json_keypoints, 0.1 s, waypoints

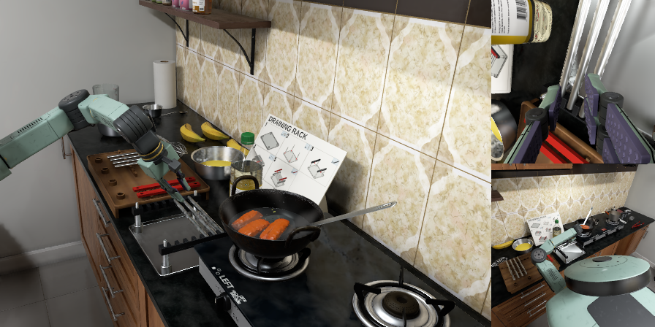R 742 -254 132, 50 12 -85, -81 -29 -52, 24. Base. Camera 364 -1334 699, 43 81 -39, 89 -46 4
{"arm": {"points": [681.1, -268.7, 234.3, 759.5, -247.5, 143.2, 724.0, -260.2, 120.4]}, "base": [0.0, 0.0, 0.000]}

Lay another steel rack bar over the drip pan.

{"arm": {"points": [697.7, -229.3, 237.2, 768.7, -202.2, 141.8, 734.3, -220.3, 121.2]}, "base": [0.2, -0.2, 0.000]}
